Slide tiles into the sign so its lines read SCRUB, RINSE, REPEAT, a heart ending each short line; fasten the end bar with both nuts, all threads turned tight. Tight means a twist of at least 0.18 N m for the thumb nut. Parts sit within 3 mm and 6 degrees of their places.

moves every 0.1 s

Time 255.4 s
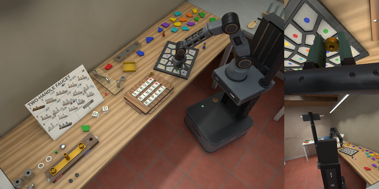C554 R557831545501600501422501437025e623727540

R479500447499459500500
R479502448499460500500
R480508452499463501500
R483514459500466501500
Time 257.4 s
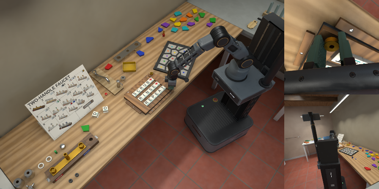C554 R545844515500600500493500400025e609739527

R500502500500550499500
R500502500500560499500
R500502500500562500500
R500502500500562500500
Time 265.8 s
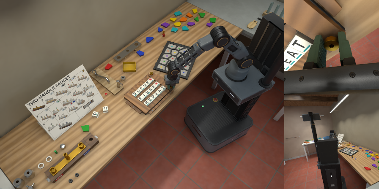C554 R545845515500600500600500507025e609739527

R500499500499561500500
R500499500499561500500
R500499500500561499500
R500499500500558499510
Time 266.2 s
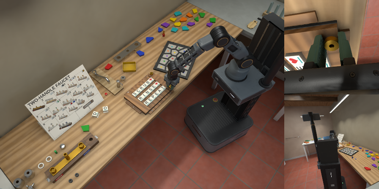C554 R545845515500600500576500435025e609739527

R500499500500538500507
R500499500500515500500
hold
hold
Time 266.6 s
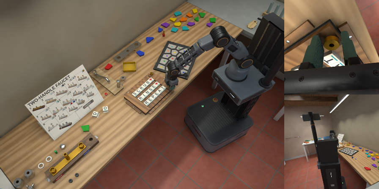C554 R545844515500600501539500408034e609739527

hold
hold
hold
R500500500500475500500
R500500500500451500500
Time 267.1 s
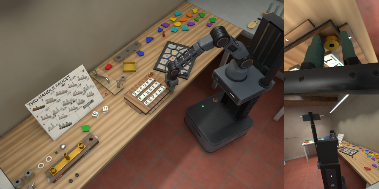C554 R545844515500600500551500414032e609739527

R500500500500440501500
R500500500500439501500
R500500500500438500500
R500500500500438500500
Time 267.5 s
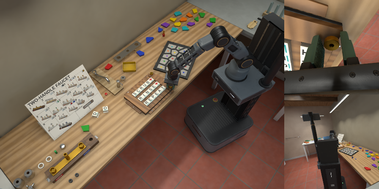C554 R545844515499600500597501474032e609739527

R500500500500439500500
R501500500500439500500
R500500500500439500500
R500500500500438500500
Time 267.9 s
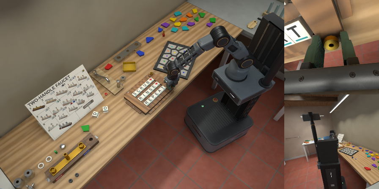C554 R545844515500600500581500559032e609739527

R500500500500438501500
R500500500500438501500
R500499500501438500500
R500499500501439500500
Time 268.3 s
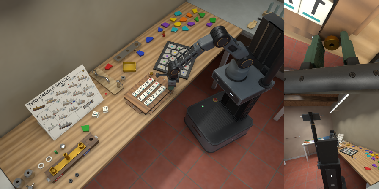C554 R545844515500600500492500600032e609739527

R500500500500439500500
R500500500500439500500
R500500501500439501500
R500500500500438501500
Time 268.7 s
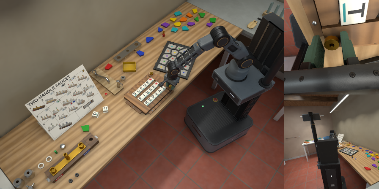C554 R545844515500600500417500556032e609739527

R500500500500438500500
R500500500500439500500
R500500500500439500500
R500500500500439501500
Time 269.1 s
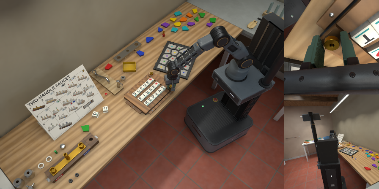C554 R545844515500600500402500481032e609739527

R500500500500439501500
R500500500500442501481
R500500500501462500500
R500500500501485500500
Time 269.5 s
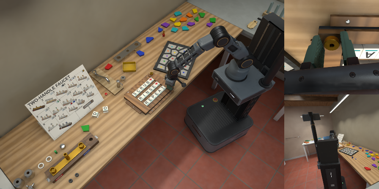C554 R545844515500600500448500414032e609739527

R500500500500497500500
hold
hold
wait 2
R500500500500525500500
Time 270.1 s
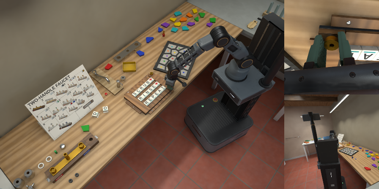C554 R545844515500600500454500411024e609739527

R500500500500550500500
R500500500499560500500
R500500500499561500500
R500500500500561500500
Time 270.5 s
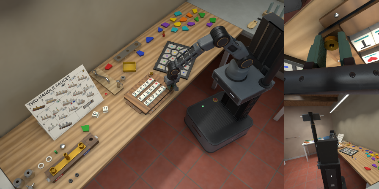C554 R545844515500600500404500471024e609739527

R500500500500562499500
R500500500500562499500
R500500500500562499500
R500500500499562500500
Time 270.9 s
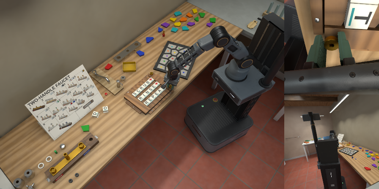C554 R545844515500600500412500547024e609739527

R500500500499561500500
R500500500500561499500
R500500500500561499500
R500500500499561500500
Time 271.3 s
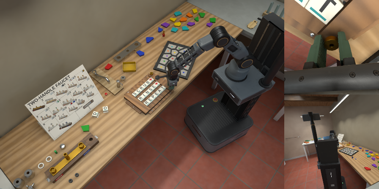C554 R545844515500600500493500600024e609739527

R500500500499562500500
R500499500499562500500
R500499500499561500500
R500499500499561500500
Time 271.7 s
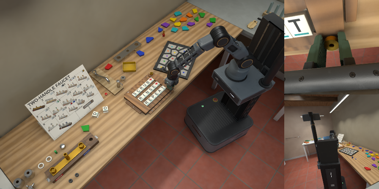C554 R545844515500600500574500568024e609739527

R500499500499561500500
R500499500500562500500
R500499500500562500500
R500499500499561500500
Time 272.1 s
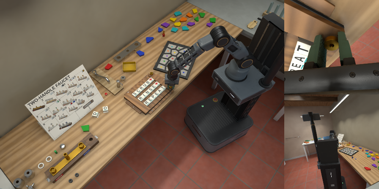C554 R545844515500600501599500484024e609739527

R500499500499561500500
R500499500500562499500
R500499500500557499510
R500499500500538500507
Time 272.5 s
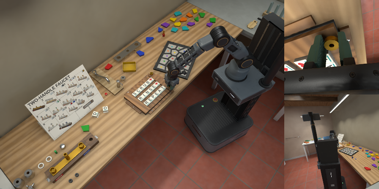C554 R545845515500600501552500415024e609739527

R500499500500516500500
hold
hold
hold
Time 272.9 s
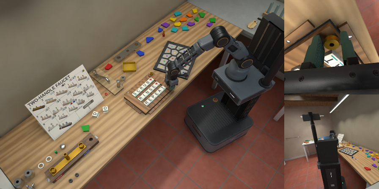C554 R545844515500600501539500408031e609739527

hold
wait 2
R500500500500475500500
R500500500500450500500
R500500500500440500500
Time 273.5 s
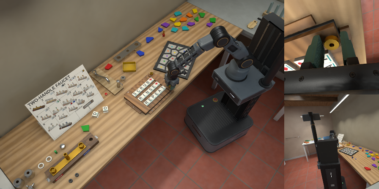C554 R545844515500600501568500427031e609739527

R500500500500439500500
R500500500500438501500
R500500500500439501500
R500500500500439500500
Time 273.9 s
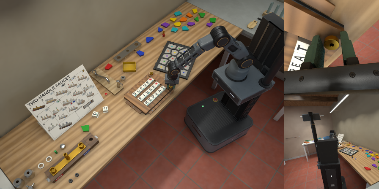C554 R545844515499600500600501496031e609739527

R500500500500438500500
R500500500500438500500
R500500500500439500500
R500500500500439500500
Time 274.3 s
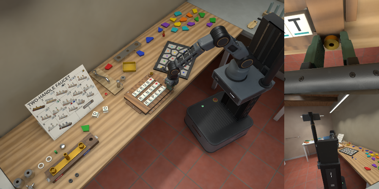C554 R545844515500600500556500583031e609739527

R500500500500438500500
R500500500500438501500
R500500500501438501500
R500500500501439500500
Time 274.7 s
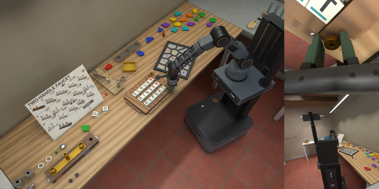C554 R545844515500600500470500595031e609739527

R500500500500439500500
R500500500500439500500
R500500501500439501500
R500500500500438501500
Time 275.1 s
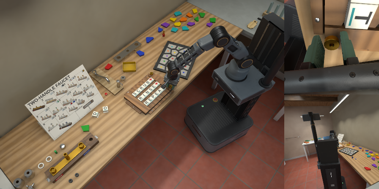C554 R545844515500600500407500537031e609739527

R500500500500438500500
R500499500501439500500
R500500500500439501500
R500500500500438501500
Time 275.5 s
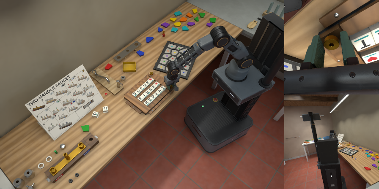C554 R545844515500600500408500460031e609739527

R500500500500443500481
R500500500500463500500
R500500500500484500500
hold
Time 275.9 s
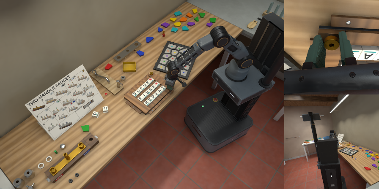C554 R545844515500600500453500412027e609739527

hold
hold
hold
R500500500500525500500
R500500500500550500500
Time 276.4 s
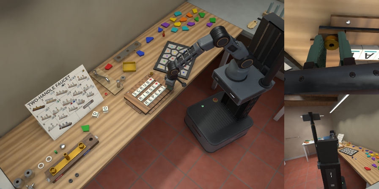C554 R545844515500600500443500418025e609739527

R500500500500561500500
R500499500500561499500
R500499500500562499500
R500499500500562500500
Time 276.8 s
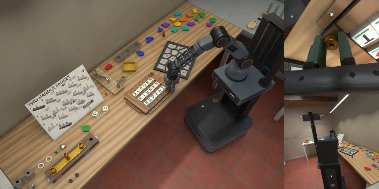C554 R545844515500600500402500482025e609739527

R500499500500561500500
R500499500500562500500
R500499500500561500500
R500499500499561500500
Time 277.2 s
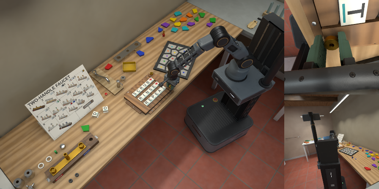C554 R545844515500600500432500574025e609739527

R500499500499561500500
R500499500499562499500
R500499500499562499500
R500499500499562499500
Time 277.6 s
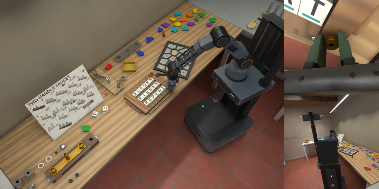C554 R545844515500600500515500599025e609739527

R500499500500561500500
R500499500500561500500
R500499500500562500500
R500499500500562500500
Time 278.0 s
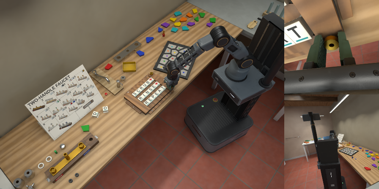C554 R545845515500600500580500559025e609739527

R500499500499561500500
R500499500499562500500
R500499500500562500500
R500499500500561499500
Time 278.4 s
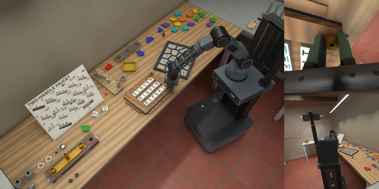C554 R545845515500600500593500463025e609739527

R500499500500561499500
R500499500500558500510
R500499500500537500507
R500499500500515500500
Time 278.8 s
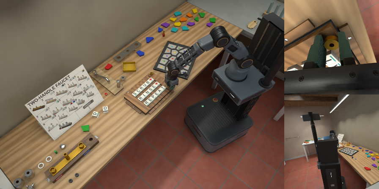C554 R545845515500600500542500409025e609739527

hold
hold
R501500500500500500500
hold
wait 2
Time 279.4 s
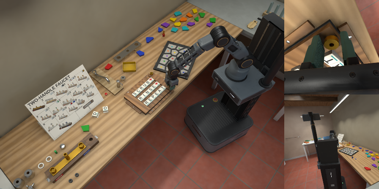C554 R545844515500600500539500408032e609739527

R500500500500475500500
R500500500500450500500
R500500500500439500500
R500500500500439500500
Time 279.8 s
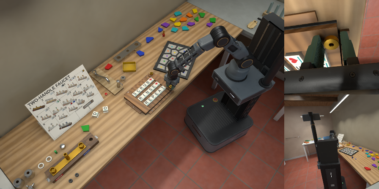C554 R545844515500600500576500435032e609739527

R500500500500439500500
R500500500500439501500
R500500500500438501500
R500500500500438500500
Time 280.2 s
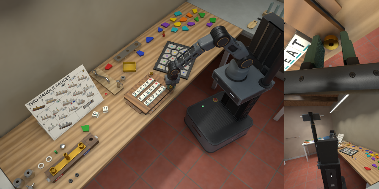C554 R545844515499600500595501530032e609739527

R499500500500439500500
R499500500500439500500
R500500500500438500500
R501500500500438500500
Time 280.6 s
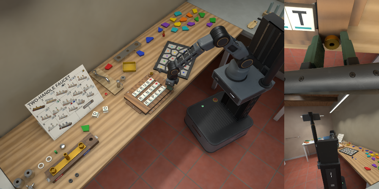C554 R545844515500600500547500588032e609739527

R500500500500439501500
R500500501500439501500
R500500500501438501500
R500500500501438500500
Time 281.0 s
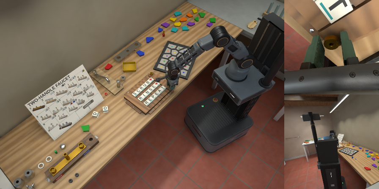C554 R545844515500600500450500586032e609739527

R500500500500439500500
R500500500500439500500
R500500500500439501500
R500500500500439501500
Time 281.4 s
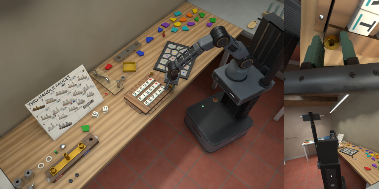C554 R545844515500600500401500515032e609739527

R500500500500439500500
R500499500501438500500
R500500500501438501500
R500500500500442501481
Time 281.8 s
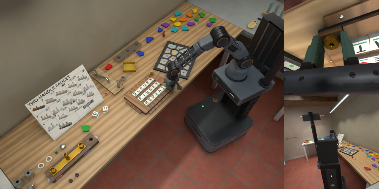C554 R545844515500600500427500432032e609739527

R500500500500463500500
R500500500500485500500
hold
hold
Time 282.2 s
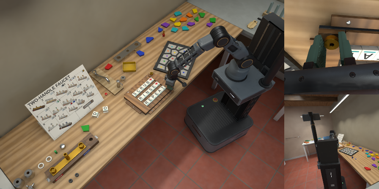C554 R545844515500600500454500411026e609739527

hold
hold
R500500500500525499500
R500500500500549499500
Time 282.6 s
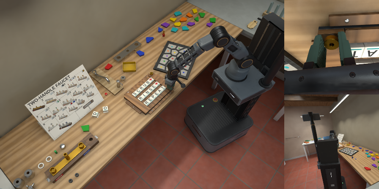C554 R545844515500600500434500425025e609739527

R500500500500560500500
R500500500500561500500
R500500500500562500500
R500500500499562500500
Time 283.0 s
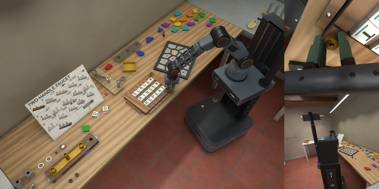C554 R545844515500600500400500504025e609739527

R500500500499561500500
R500500500500562499500
R500500500500562499500
R500500500500562499500
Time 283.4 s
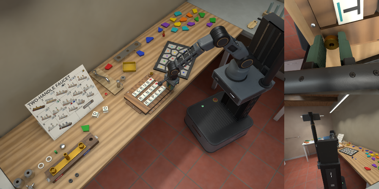C554 R545844515500600500441500581025e609739527

R500500500499561500500
R500500500499561500500
R500499500499562500500
R500499500499562499500
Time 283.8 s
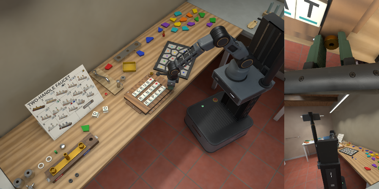C554 R545844515500600500526500597025e609739527

R500499500499561499500
R500499500500561500500
R500499500500562500500
R501500500500562500500
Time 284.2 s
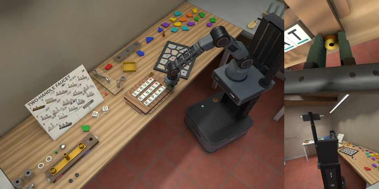C554 R545844515500600500592500540025e609739527

R500500500499562500500
R500500500500562500500
R500500500500562500500
R500500500500562500500
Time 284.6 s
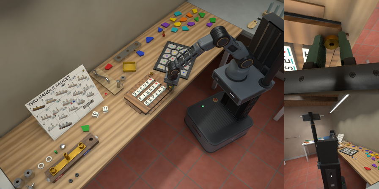C554 R545844515500600500588500453025e609739527

R500500500500562500500
R500500500500558500510
R500500500500538500506
R500500500500516500500
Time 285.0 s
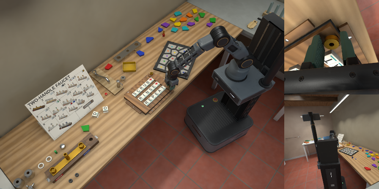C554 R545844515500600501541501409035e609739527

hold
hold
hold
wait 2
R500492500500500500508
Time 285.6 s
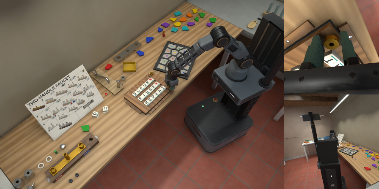C554 R545844515500600501540501408032e609739527

R500482499500498500540
R498468497499486500540
R494458493500473500540
R489455487500466500540
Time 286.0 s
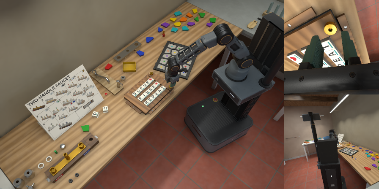C554 R544835514500600500551500414035e613735527

R486460483500466500540
R486476483500474500500
R489491487500484500500
R494500492500493500500
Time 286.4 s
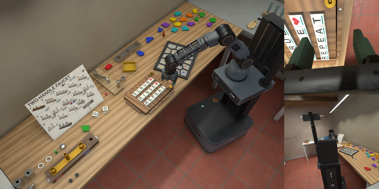C554 R538821508500600500583500445076e614735525

R497500497500498500500
hold
hold
hold
